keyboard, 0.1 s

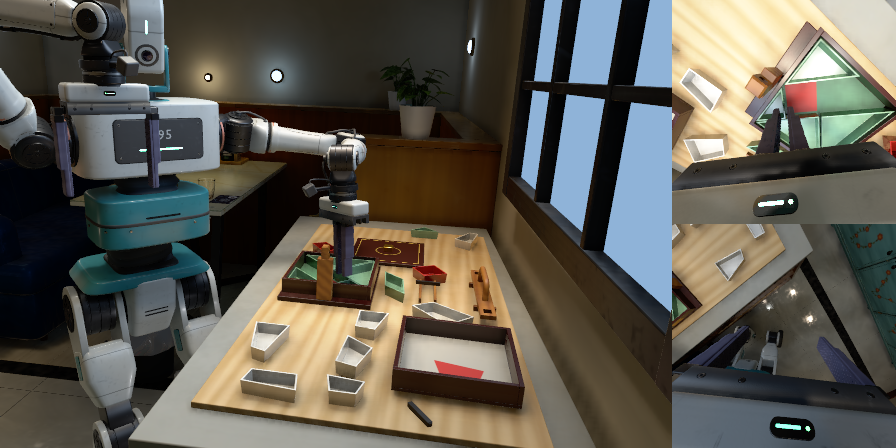R -373 196 885, 0 100 0, -78 0 -62, 128. L 34 441 1159, 5 100 -7, -59 8 80, 13. Base. Camera 519, 1 27 96, 100 -4 0

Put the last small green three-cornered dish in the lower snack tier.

L> d8 r3 w15 q4 z3
